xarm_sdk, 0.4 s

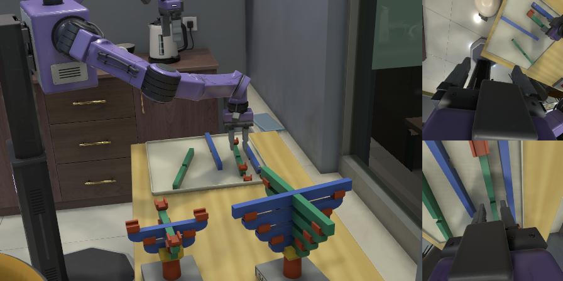R 532 -331 69, 0 0 -100, 94 -33 0, 34. L 421 -54 402, 0 0 -100, 0 -100 0, 94. Base. Camera -189 -1789 772, 36 85 -39, 91 -41 -4
right.set_servo_cartesian([531.7, -331.0, 69.2, -179.9, 0.0, 70.6])
right.set_gripper_position(307)
left.set_servo_cartesian([421.1, -53.5, 401.9, -180.0, 0.0, 0.1])
left.set_gripper_position(850)
base.move(0.0, 0.0, 0.0)

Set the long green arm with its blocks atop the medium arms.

right.set_servo_cartesian([532.0, -329.7, 61.0, -179.9, -0.1, 70.7])
left.set_servo_cartesian([420.9, -53.5, 402.1, -180.0, -0.1, 0.1])
